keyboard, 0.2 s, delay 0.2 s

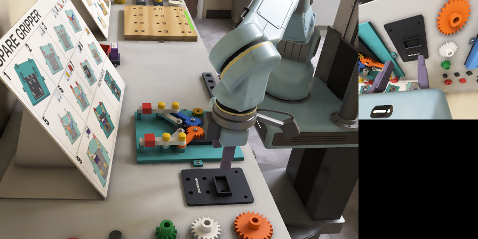R 106 407 488, 0 100 1, 13 1 -99, 54. Camera 1337, 4 55 83, 100 -7 0

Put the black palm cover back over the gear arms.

> d1 f14
